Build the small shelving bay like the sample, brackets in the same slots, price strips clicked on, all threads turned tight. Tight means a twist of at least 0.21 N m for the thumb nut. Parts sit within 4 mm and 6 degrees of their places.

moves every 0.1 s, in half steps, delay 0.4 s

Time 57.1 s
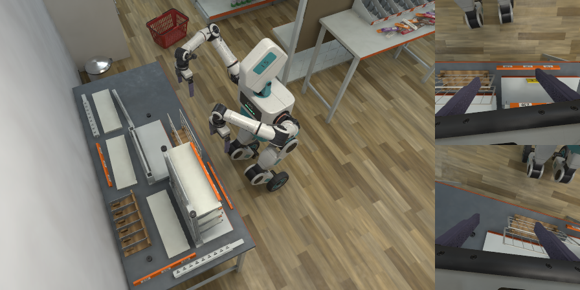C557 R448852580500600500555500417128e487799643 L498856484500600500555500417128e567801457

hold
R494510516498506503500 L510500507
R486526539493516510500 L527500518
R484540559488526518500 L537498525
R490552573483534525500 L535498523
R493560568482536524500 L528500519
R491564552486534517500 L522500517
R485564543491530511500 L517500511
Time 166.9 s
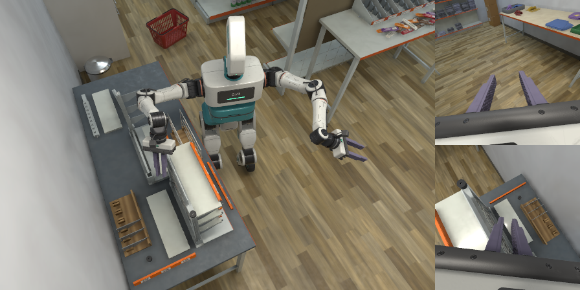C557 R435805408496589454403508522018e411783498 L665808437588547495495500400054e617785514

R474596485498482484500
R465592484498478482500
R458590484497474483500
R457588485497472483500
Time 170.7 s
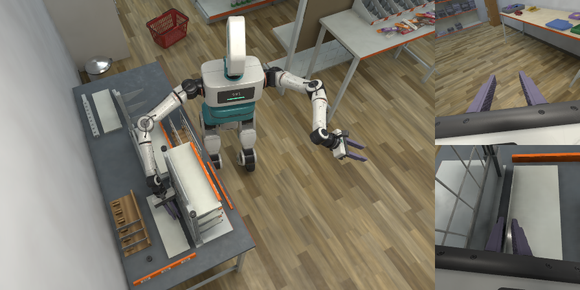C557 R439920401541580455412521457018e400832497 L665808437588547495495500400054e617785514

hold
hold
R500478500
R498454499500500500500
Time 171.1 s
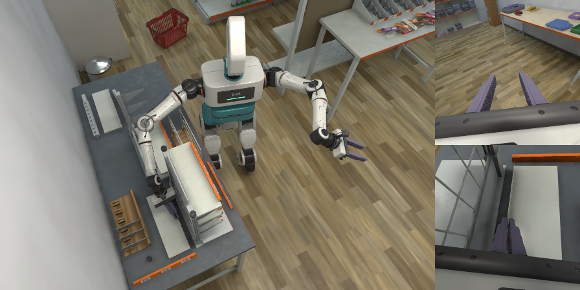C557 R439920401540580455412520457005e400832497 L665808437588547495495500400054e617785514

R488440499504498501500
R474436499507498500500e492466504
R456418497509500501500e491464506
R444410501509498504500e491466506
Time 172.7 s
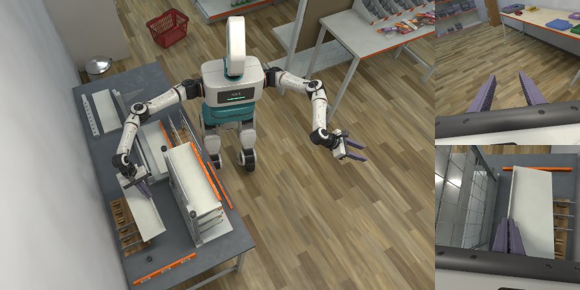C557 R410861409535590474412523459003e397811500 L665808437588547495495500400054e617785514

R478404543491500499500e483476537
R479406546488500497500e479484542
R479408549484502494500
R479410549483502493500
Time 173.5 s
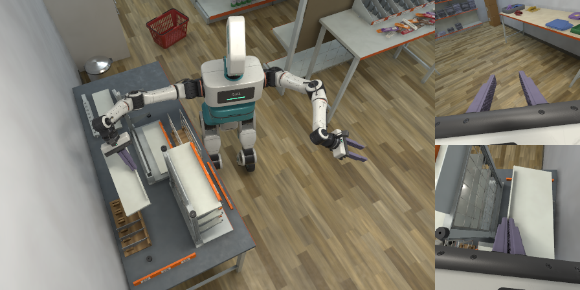C557 R398820427538586464412521458003e391801512 L665808437588547495495500400054e617785514

R492478504
R499492502
hold
hold
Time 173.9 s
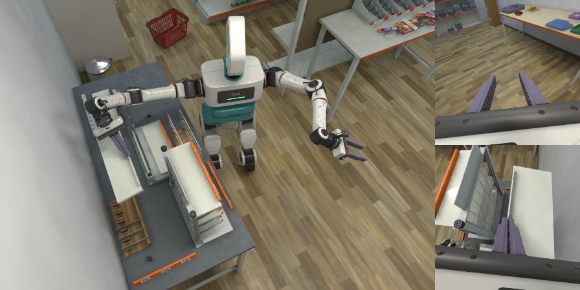C557 R393806435540580456412521458003e388800518 L665808437588547495495500400054e617785514

R500498500497500501500
B497500495
R500498500499500502500 B493500487
R499496502 B487500478
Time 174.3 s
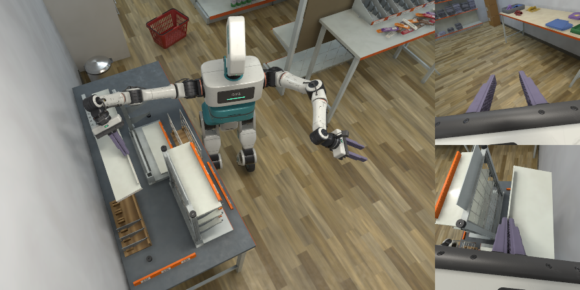C557 R393804435540580456412521457003e389799517 L665808437588547495495500400054e617785514

R498496503 L497498501 B482500470
B478501461
R498496503 B474502453
R498496503 B469502446
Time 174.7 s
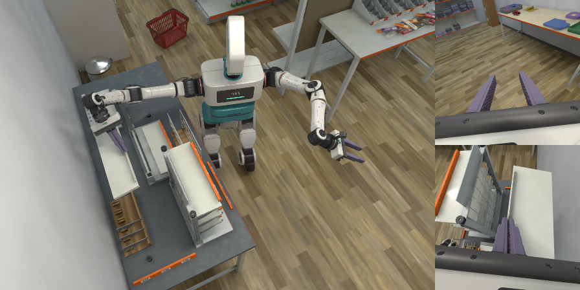C557 R389804440539580454411520459003e388799521 L661808435588547493492500400054e616785513

L499498502 B466502440
B463502434
B460502429
R501496503 L500500500 B458503426
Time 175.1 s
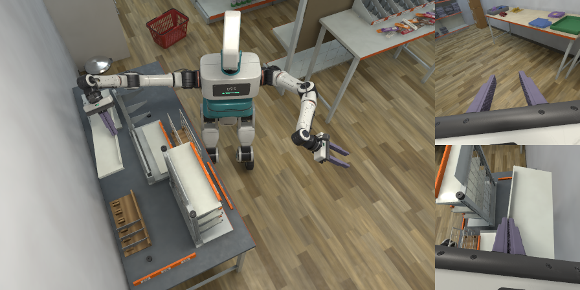C557 R372804467533580450406520471003e382799545 L641808427586547482480500402054e607785511

B456503423
B455503421
B455503420
B455504420
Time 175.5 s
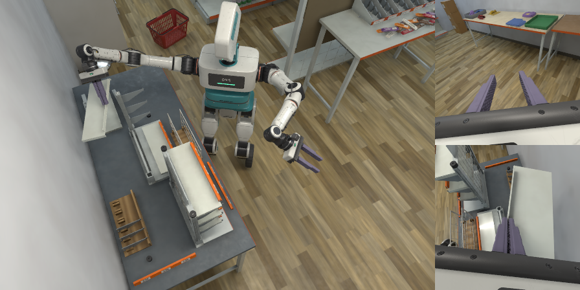C557 R352804516522580444403521491003e378799588 L606808421581547465460500408054e591785510

B455504421
B456503423
B458503426
B461503430
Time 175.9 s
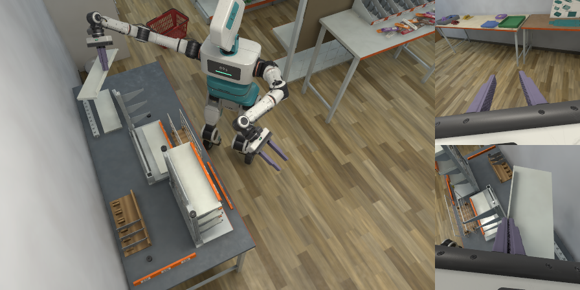C557 R342804578508580440403521515003e384799641 L566808423570547446439500421054e572785513

B464502436
L504502498 B467501442
B471501448
R501498498 B475501455
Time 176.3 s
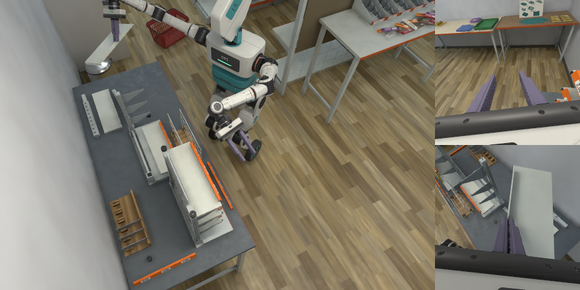C557 R347804637493580440410521537003e403799689 L528808434555547431422500437054e555785521

R501498496 L502502497 B479501463
B484501472
B489500480
R498498496 L502502497 B494500489
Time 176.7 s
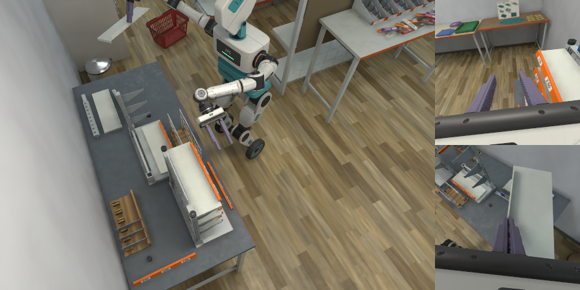C557 R359804679483580442417521552003e425799722 L503808448543547423412500452054e544785529

R498498496
hold
hold
hold
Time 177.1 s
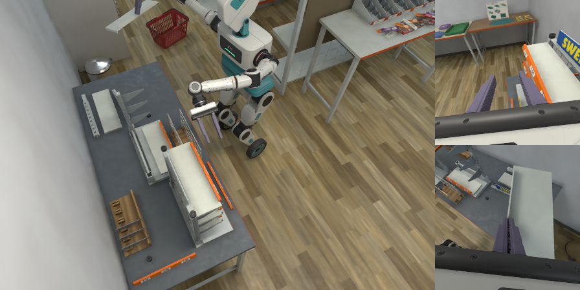C557 R367804697479580444422520559003e438799737 L493808456536547419409500459054e539785533

L502498501
hold
hold
hold
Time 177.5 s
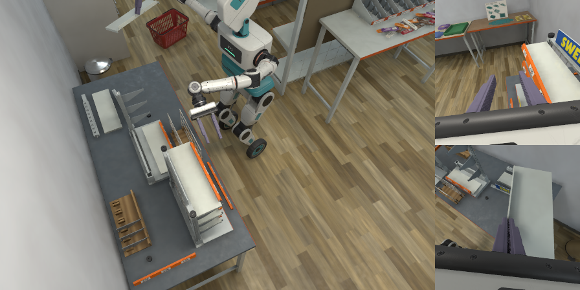C557 R367804697479580444422520559003e439799738 L493808455536547419409500459054e540785533

R510528482503492502500
R519560465506482502500
R524578454506476502500
R526584447506472502500
R530588445508470503500
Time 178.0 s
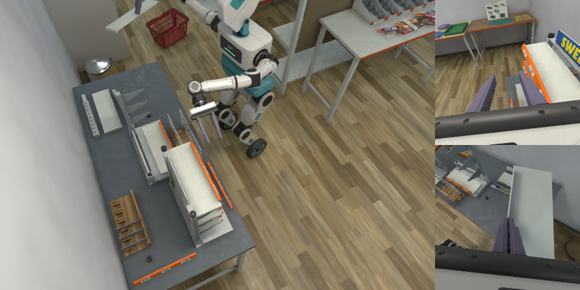C557 R367805696479580444421520558003e439799738 L493808455536547419409500459054e540785533

R530590445508470503500
R529590447505472503500
R530590448502472504500
R532590449502472504500
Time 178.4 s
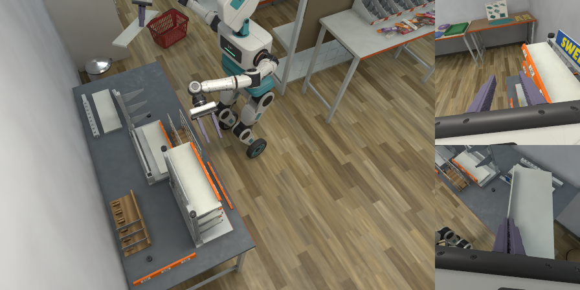C557 R373823686489583445411517543003e440807742 L493808455536547419409500459054e540785533

R531590451502472504500
R531590451501472506500
R532588452501474506500
R534590453499474504500
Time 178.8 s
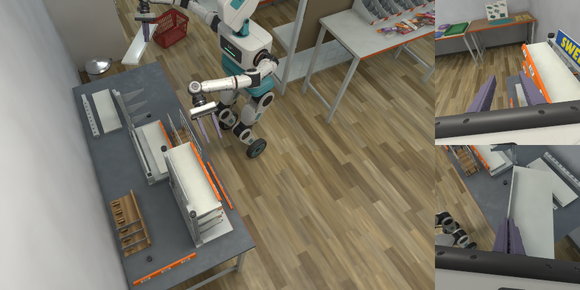C557 R379844674499584446404514523003e441813744 L493808455536547419409500459054e540785533

R534590453498474506500e490504486
R533590455497476508500e488500485
R532588456497476508500
R532592459497476508500
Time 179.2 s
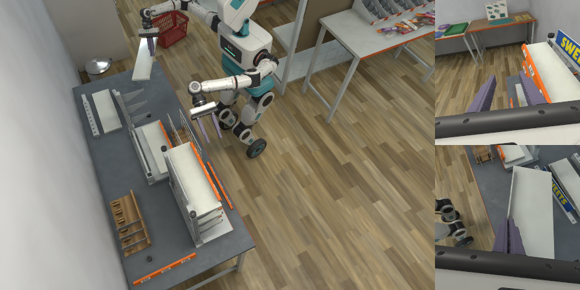C557 R386864663508585447401511503003e441815743 L493808455536547419409500459054e540785533

R533594457496478507500
R532592459494478508500
R532590464493478510500
R528586468494480508500
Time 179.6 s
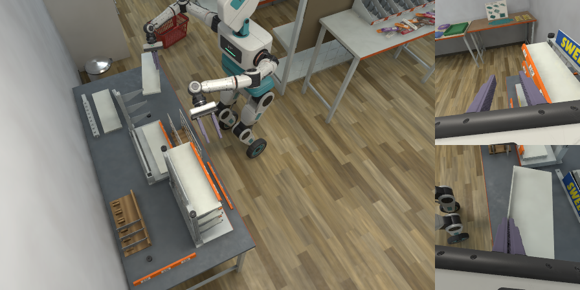C557 R394885653515584448402507483003e438816740 L493808455536547419409500459054e540785533

R522578474494484508500
R514560483497488508500
R508542491498492506500e491510482
R502520497e493502488
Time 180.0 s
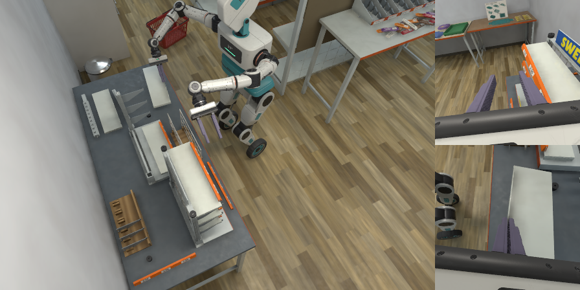C557 R401906644520582447406502466003e433820733 L493808455536547419409500459054e540785533

R500504500
hold
hold
R497500501498498496500
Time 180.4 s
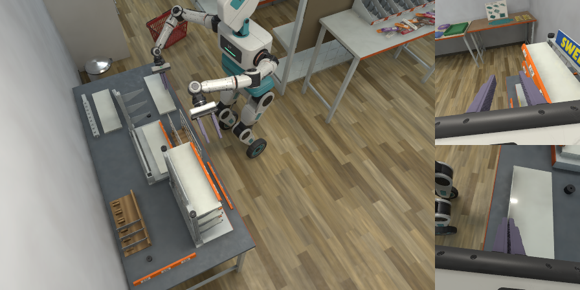C557 R404918640522582447409498459003e429824727 L493808455536547419409500459054e540785533

R494502498497498491500
R494504498497500491500
R494506498497500493500
R498508499
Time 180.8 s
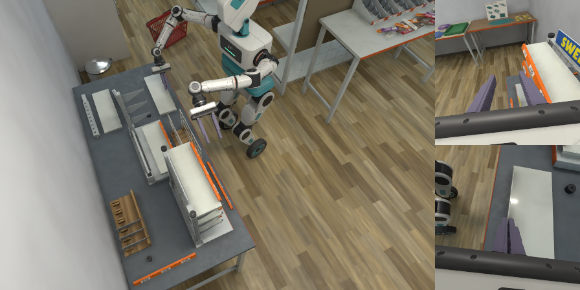C557 R404918640522582447409498459003e429824727 L493808455536547419409500459054e540785533

R500512500
R502510501499500497500
hold
hold
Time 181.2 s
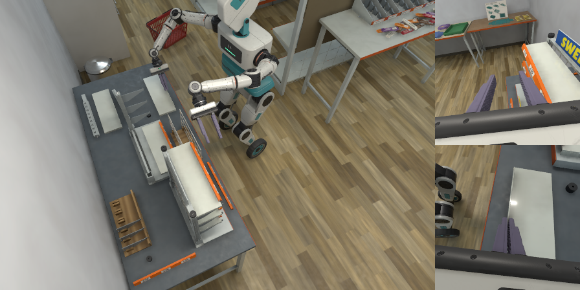C557 R403920640527580446409502458003e428826723 L493808455536547419409500459054e540785533

hold
R500500500499500502500
hold
hold
hold
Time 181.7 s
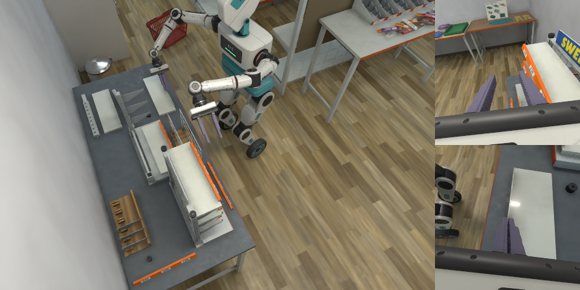C557 R403920640527579446409502458003e428827723 L493808455536547419409500459054e540785533

R500498500499500502500
hold
hold
hold
R500498500500500500517
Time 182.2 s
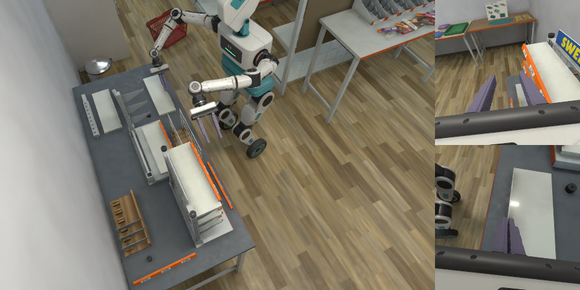C557 R403920640526579445409501458003e428827724 L493808455536547419409500459054e540785533

R500500500501500498500
hold
hold
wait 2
R503474499499500497500 L517500511
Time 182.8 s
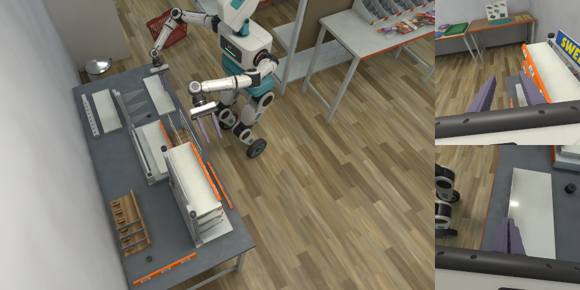C557 R403920640526579445409501458006e428827724 L493808455536547419409500459054e540785533

R501450503500500500500 L533500522
R490446518503502502500 L540498527
R479456539508504503500 L534500525
R462464564512504503500 L524500521
R450466582517506504500 L522500517
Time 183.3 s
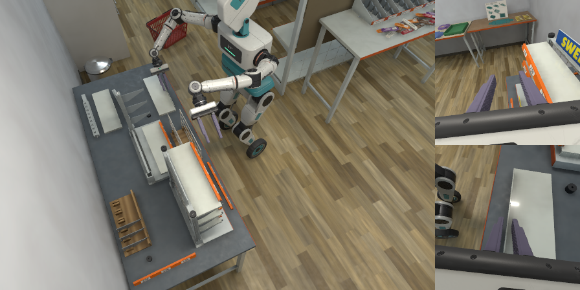C557 R403918640527579445409502458020e428826725 L494808456536547419409500459054e542784533

R443468592517508504500 L513500509
R444470595516508506500 L503500502
R446470594516508506500
R446468594516508506500
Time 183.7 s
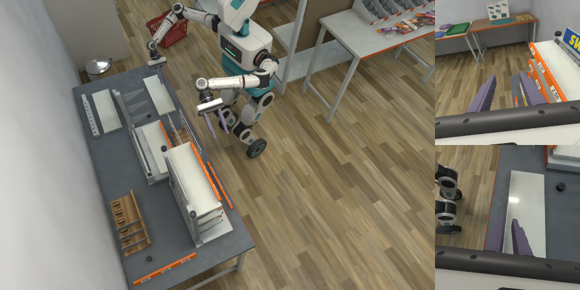C557 R398908648524583449408502460020e431821731 L501808462535547419408500460054e551782530

R448470595517508507500e508486510 Le502500501
R451470595516508506500
R454472590514508504500 L500500500
R461476582512506503500
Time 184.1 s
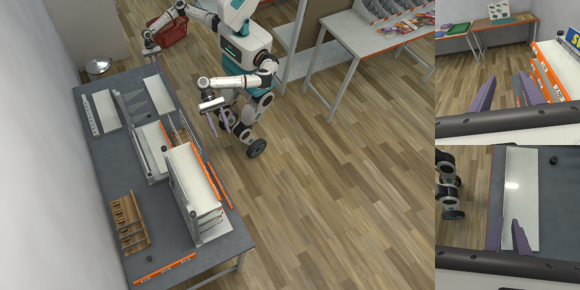C557 R386900668517589458406502467020e435819736 L503808463536547419409500459054e553782530

R470480562509502504500
R480486540505502503500
R489494519
hold
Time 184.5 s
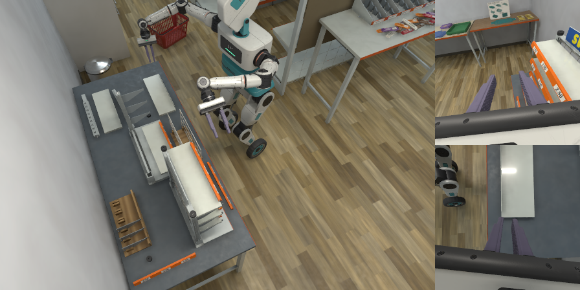C557 R376894687512593466404502472020e436817738 L503808463536547419409500459054e553782530

hold
hold
hold
hold
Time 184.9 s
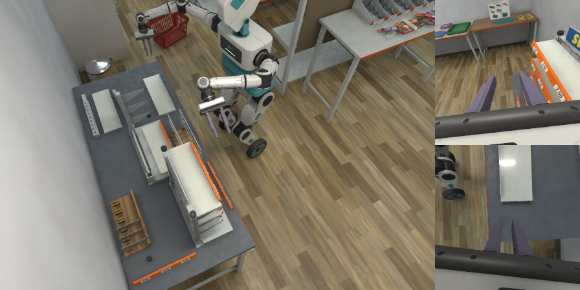C557 R370890699509595470403501475020e436817739 L503808463536547419409500459054e553782530

B504500500
B515500500
B529500500
B543500500
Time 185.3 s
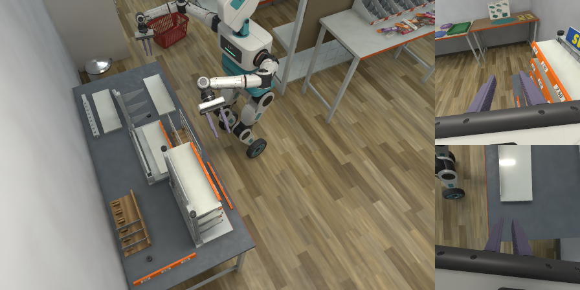C557 R370891699509595471403501475020e436817738 L503808463536547419409500459054e553782530

B552500501
B557500501
B555500500
B549500500
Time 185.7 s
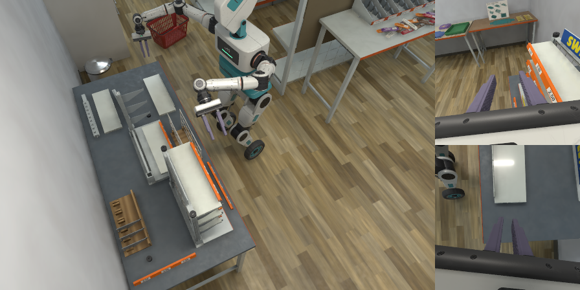C557 R364890694508595470403501475020e431817735 L497808458536547419409500459054e548782526

B538500500
B525500500
B510500501
B503500508
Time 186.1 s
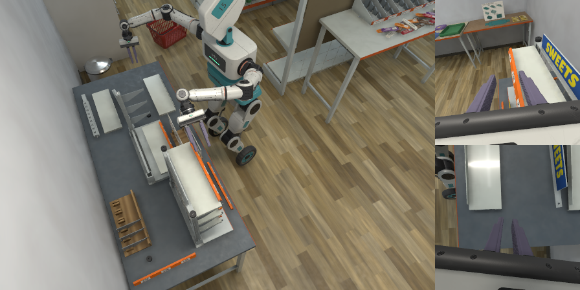C557 R344891678509595471403501475020e412817720 L477808442536547420409500459054e529782511

B505500520
R499500497 L501500498 B511500534
L499504494 B516501547
R499500494 L502502497 B521501558
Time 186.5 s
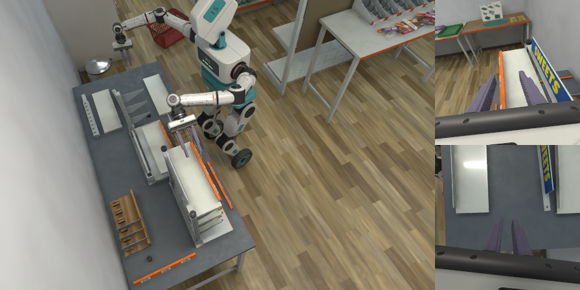C557 R336891672509595471403501474020e402817712 L470808437537547420409500459054e520782504

B523501566
L501502498 B525502571
B525502572
R500498500502500501500 L503500499 B524501571
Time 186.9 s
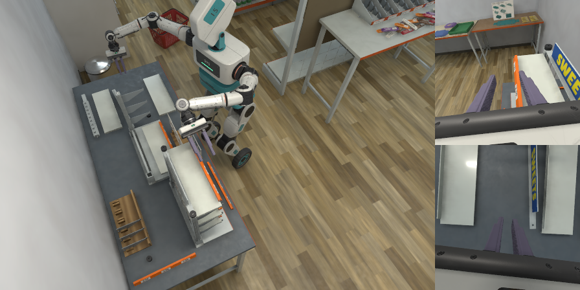C557 R328891648512595472407501463020e392817699 L489808430545547424414500449054e528782503

R500500500 B522501566
B520501559
B517501549
R499500502 L499500502 B513501537
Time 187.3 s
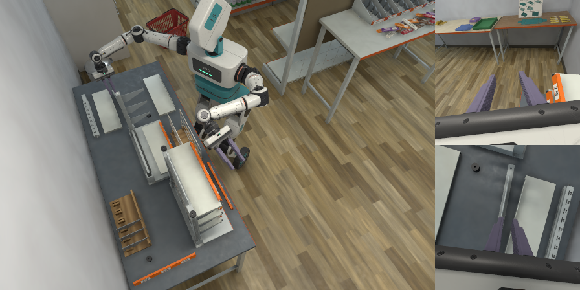C557 R320891600518595476417501444020e371817664 L525808422561547436427500431054e547782501

R499500504 B508500523
L497498501 B503500509
R497500505 L494498501
R498498503
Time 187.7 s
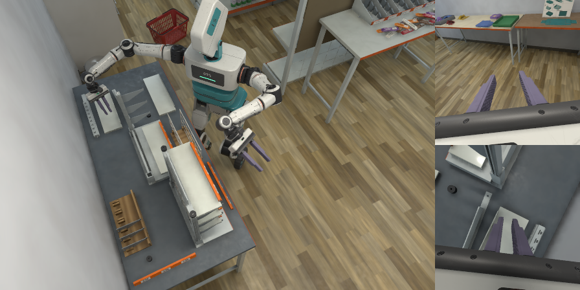C557 R321891562522595480428501431020e360817631 L553808421571547447440500420054e562782504

hold
R501500498
hold
hold
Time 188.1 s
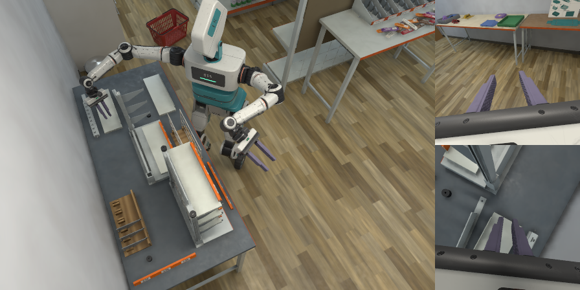C557 R321891557522595480430501429020e358817624 L557808422572547449442500418054e565782505

hold
R500504500 L500504500
R500516500e500516500 L500516500e500516500
R500532500e500534500 L500534500e500534500
R500546500e500544500 L500546500e500544500
R500554500e500546500 L500552500e501546498
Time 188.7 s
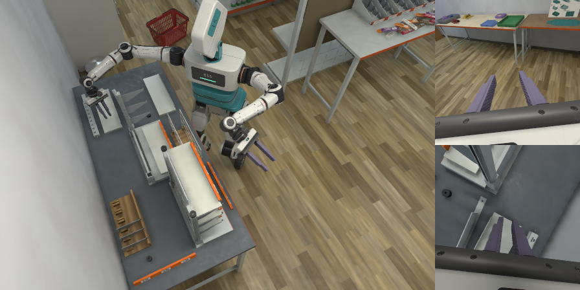C557 R322891557522595480430501429020e358817624 L557808422572547449442500418054e565782505

R500548500e500542500 L500548500e501544498
R500540500e500540500 L500540500e500540500
R500538500e500540500 L500540500e500540500
R500536500e500540500 L500536500e500540500
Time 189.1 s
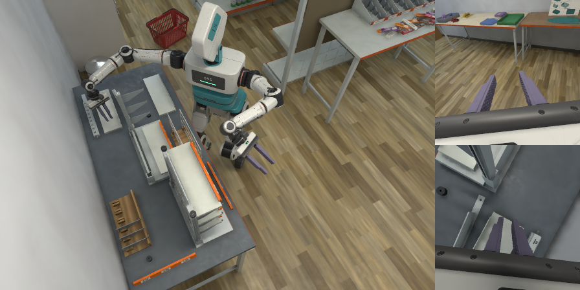C557 R322899557522595480430501429020e358823624 L557816422572547449442500418054e565788504

R500524500e501536503 L500524500e498534503
hold
hold
hold
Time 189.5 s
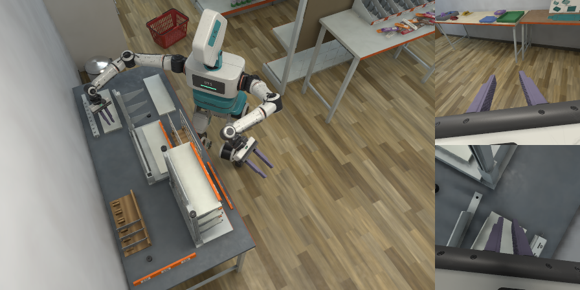C557 R322908557522595480430501429020e358832624 L557826422572547449442500418054e565798504

hold
hold
R472500520506504509500
R442500543513510521516
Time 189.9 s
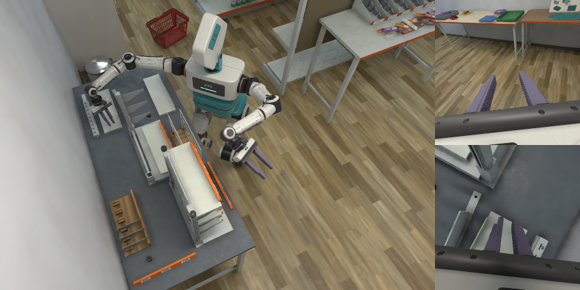C557 R322910557522595480430501429020e358837624 L557827422572547449442500418054e565802505

R423500557519516529500
R413500565523520537526
R406498565527524542500
R403498562530526542500
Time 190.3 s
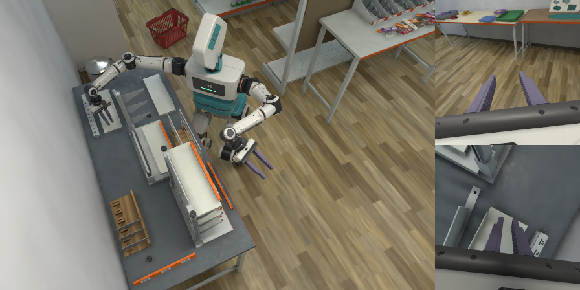C557 R317910560517597482428500430020e358837624 L557828422572547449442500418054e565802505

R403498558530526537500
R405498552531524533500
R416498542529522529500e496492430
R433502535525518524500
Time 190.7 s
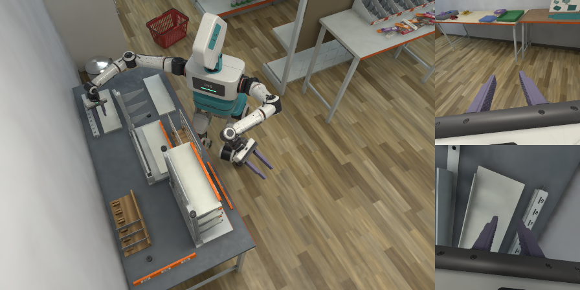C557 R298910574488599500419490442046e359836627 L557828422572547449442500418054e565802505

R453506524518512517500
R471514514511508512500
R487510505507504507500
hold
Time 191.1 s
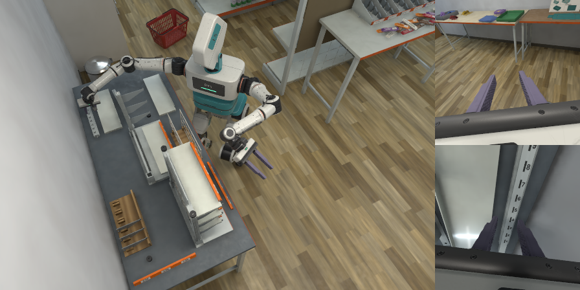C557 R279910584468591525413482454046e358836616 L557828422572547449442500418054e565802505

R499500497
hold
hold
R500522500499500502500
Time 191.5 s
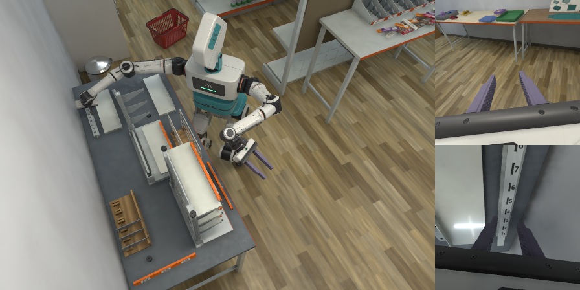C557 R274912587463587534412480457046e358837607 L557828422572547449442500418054e565802505

R500542500
R499548502
R498542499
R498532499
R501524498
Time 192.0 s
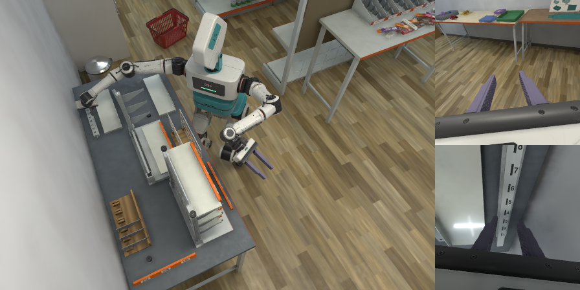C557 R273913587463586534412479457046e358838607 L557828422572547449442500418054e565802505

R500514500
hold
R500500500
R500500500500500500460
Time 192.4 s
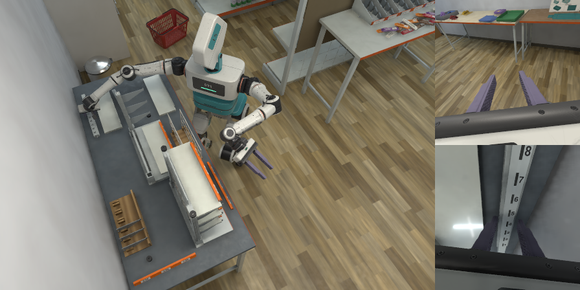C557 R273922587463586534412479457046e358842604 L557828422572547449442500418054e565802505

R500500500500500500460
R500500500500500500460
hold
R500500500500500500460
hold
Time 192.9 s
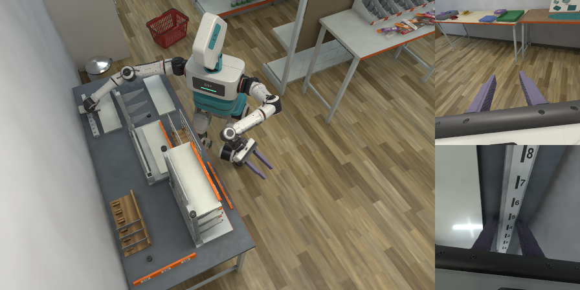C557 R273924587463586534412479457046e359843603 L557828422572547449442500418054e565802505

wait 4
R500480500
R502462501
R504454508
R508456517
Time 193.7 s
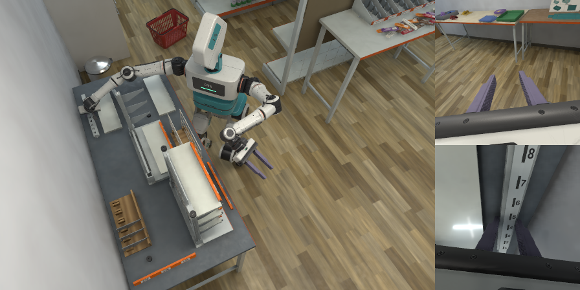C557 R273924587463586534412479457038e359843603 L557828422572547449442500418054e565802505

R513458535
R519458547
R519466544
R514476533
